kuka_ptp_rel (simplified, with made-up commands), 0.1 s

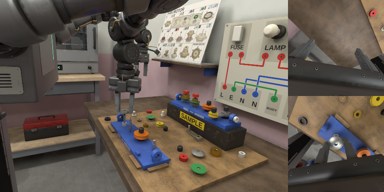R joints 109 9 -106 124 -69 8 -39, 391 -73 94, -1 0 -100, 89 -46 0, 38. L joints 124 28 -127 99 -66 27 117, 546 261 175, 0 0 -100, -64 -77 0, 110. Torso joints 718. Camera 271 -692 316, 29 92 -26, 96 -29 5

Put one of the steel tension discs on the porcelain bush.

R: PTP_REL {A1 -0.95, A2 -0.19, A3 -0.55, A4 -0.25, A5 0.09, A6 -1.09, A7 -0.21}
R: GRIP(0.1)
